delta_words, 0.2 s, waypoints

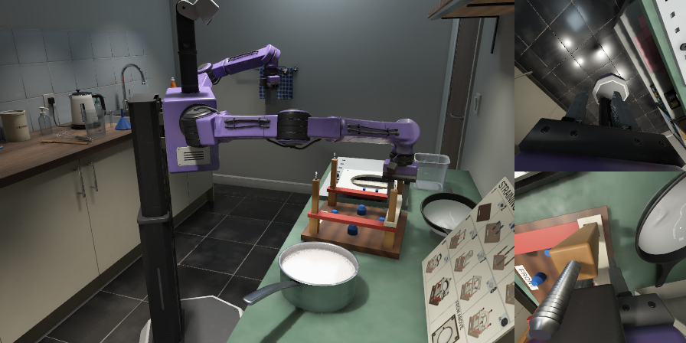R 421 476 1088, 0 100 1, 91 0 -42, 31. L 57 276 1772, 0 100 0, 40 1 -92, 42. Base. Camera 578, -1 32 95, 100 2 0

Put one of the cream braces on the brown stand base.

R down 1 tipaway 0 close 31 L right 0 B500500500
